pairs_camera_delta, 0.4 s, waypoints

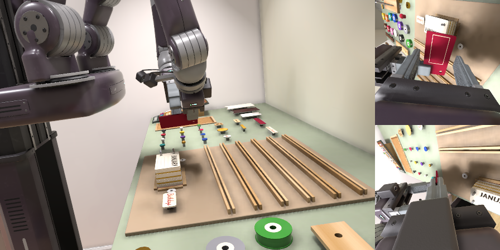R 12 -29 748, 5 52 85, 13 84 -52, 2. L -29 -31 777, 13 84 -53, 5 53 85, 70. Base. Camera 292, -12 -96 -23

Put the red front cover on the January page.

R: position x=+0 y=+0 z=+0 grip=-2 | L: position x=+4 y=+11 z=-7 rotation rx=+0.0 ry=+0.0 rz=-0.1 | base forward=+0 left=+0 turn_left=+0.0
